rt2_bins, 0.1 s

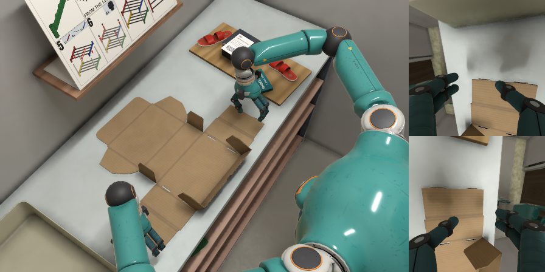R 468 -241 90, -24 0 -97, -97 -5 24, 66, tips 0 -42 146, 12 41 147, -12 41 147. L 484 317 64, -24 2 -97, 96 -11 -24, 65, tips 0 42 145, 12 -41 147, -12 -41 147. Base. Camera 121 565 1195, 32 -47 -82, -83 -56 0

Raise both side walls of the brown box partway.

0 128 113 122 128 128 128 122 128 128 128 128 128 128 128 128 128 128 128 128 128 128 128 123 128 128 128 128 128 128 128 128 128 128 128 128
